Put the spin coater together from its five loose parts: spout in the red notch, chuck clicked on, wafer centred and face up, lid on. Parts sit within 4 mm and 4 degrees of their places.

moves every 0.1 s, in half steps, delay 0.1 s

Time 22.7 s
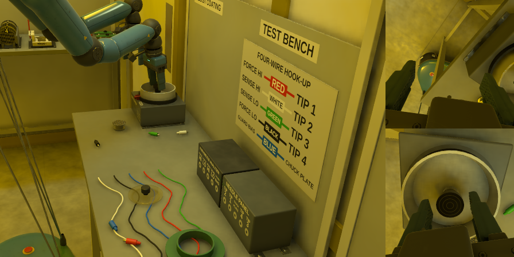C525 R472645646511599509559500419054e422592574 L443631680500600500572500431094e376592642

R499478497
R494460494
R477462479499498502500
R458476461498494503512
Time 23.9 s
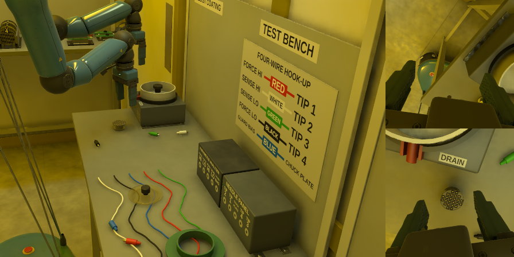C525 R443655618503600503572500431066e404607549 L443632681500600500572500431094e376592642

R463544464496494502500
R477528477498496503500
R488514488
hold
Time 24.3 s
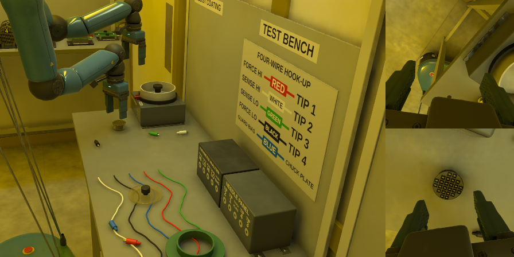C525 R436663611500600500575500434066e399609541 L443632680500600500572500431094e376592642

hold
hold
R507512509500500500497
R512526514498498499496
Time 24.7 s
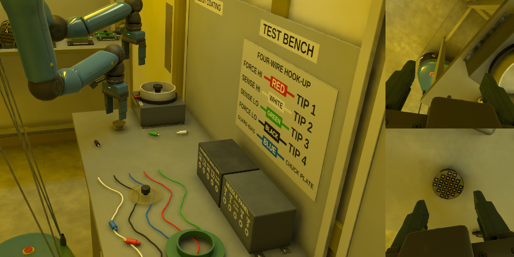C525 R436664611500600500575500434066e399609540 L443632681500600500572500431094e376592642

R512530512
R507530509500500500500
R502528504502500501497
R500522500
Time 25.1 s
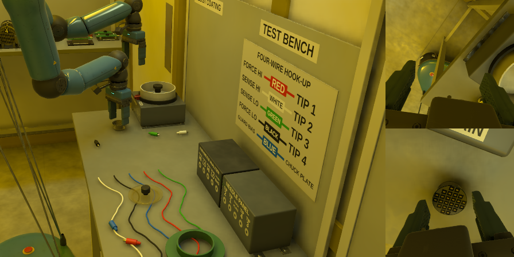C525 R438671614500600500576500435059e401609543 L443632681500600500572500431094e376592642

R499512497500500500497
hold
hold
R500500500501500498497
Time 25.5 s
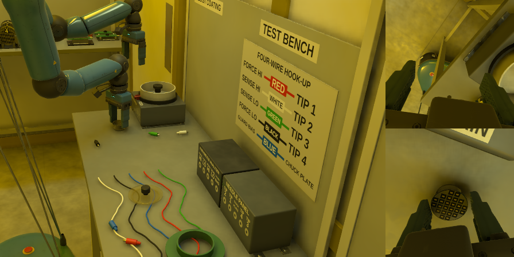C525 R438673613500600500576500435056e401609543 L443632680500600500572500431094e376592642

hold
R498500499500500500497
hold
R500500500500500500497
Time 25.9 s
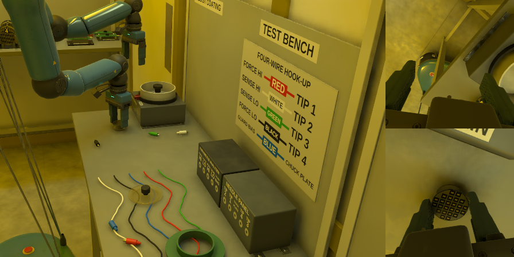C525 R438673613500600500576500435050e401609543 L443632681500600500572500431094e376592642

hold
hold
R500500500500500500496
R500500500500500500509
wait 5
R500476500
R499450502
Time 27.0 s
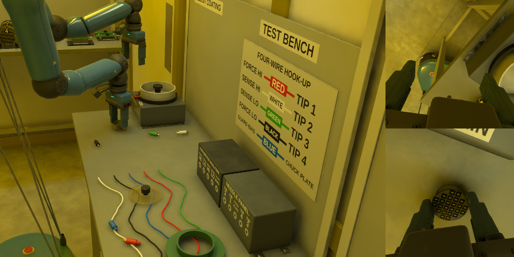C525 R438673613500600500576500435050e401609543 L443632681500600500572500431094e376592642

R502424504
R508408510
R527412525
R547426547
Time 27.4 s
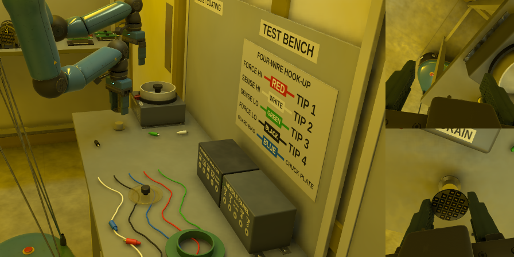C525 R439658615500600500576500435050e401608544 L443632681500600500572500431094e376592642

R562440560
R569454567
R572466571
R572474571
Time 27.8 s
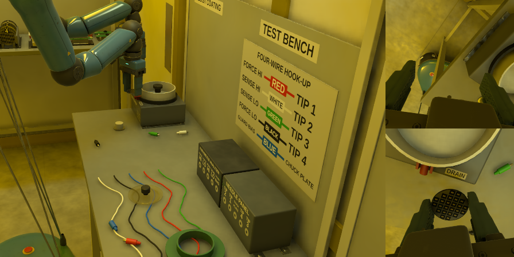C525 R452644627500600500576500435050e412602560 L443632681500600500572500431094e376592642

R569484567
R564492561
R549498548
R531502530
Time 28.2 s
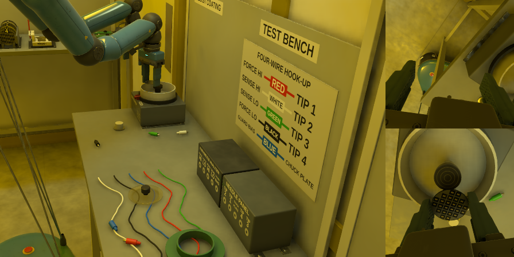C525 R468641642500600499576500435050e424590576 L443632681500600500572500431094e376592642

R514502515
R502500504
hold
hold
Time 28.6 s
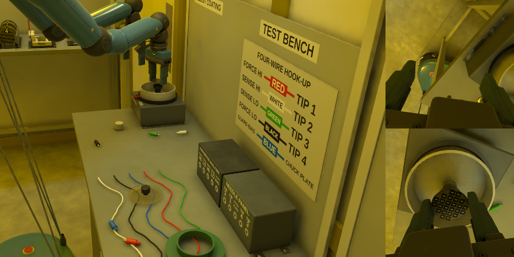C525 R472641646500600500576500435050e427586580 L443632681500600500572500431094e376592642

R498508499
R498518499
R498518499
R500512500
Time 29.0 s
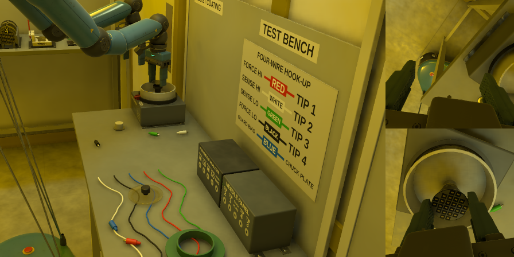C525 R472643646500600500576500435050e427586579 L443632681500600500572500431094e376592642

R500510500
R500508500500500500512
hold
hold
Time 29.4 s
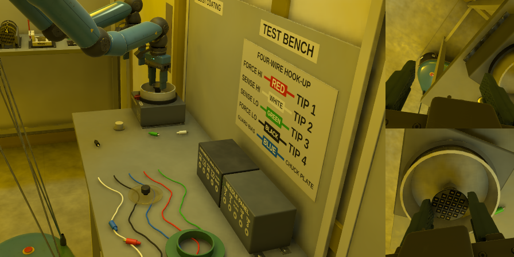C525 R472645646500600500576500435050e427586579 L443632681500600500572500431094e376592642

hold
hold
hold
hold
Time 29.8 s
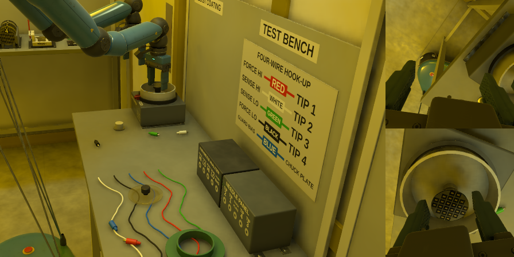C525 R472646646500600500576500435062e427586579 L443632681500600500572500431094e376592642

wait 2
R500476496
R500456488500502500500
R504458465500506500500
R510472436501512498532
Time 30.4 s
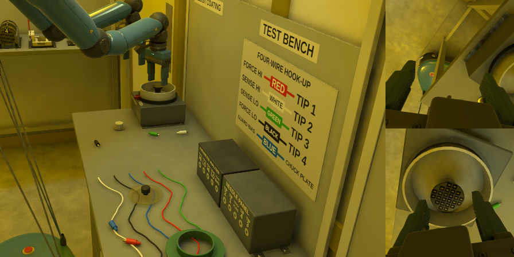C525 R472639644500600500575500434062e427587578 L443632681500600500572500431094e376592642

R514492410501516498500
R516508395501518498500
R516516391501520498500
R516516391501520498500
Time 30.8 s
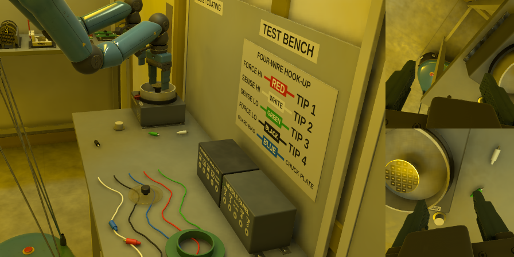C525 R475638624502600501566500425072e424596566 L443632681500600500572500431094e376592642

R516516391501520498500
R515516393501518498500
R515516393501518498500
R518514392501520498500
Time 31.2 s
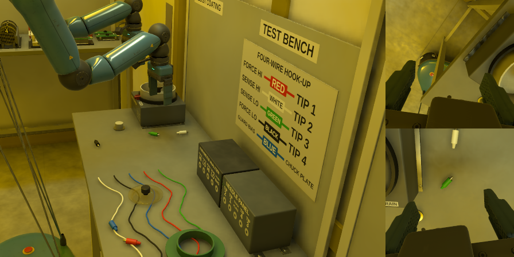C525 R478642599503600503554500416094e418604550 L443632681500600500572500431094e376592642

R518514392499520497500
R516516391499518497500
R516516391499518497500
R517514394499520497500
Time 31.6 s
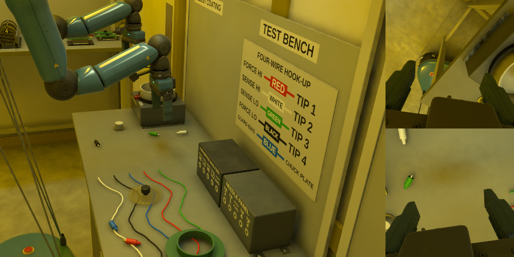C525 R482645575505600503541501409094e411608539 L443632681500600500572500431094e376592642

R517514394499520497500
R515514393500518496500
R516514391500520496500
R518514392499520497500
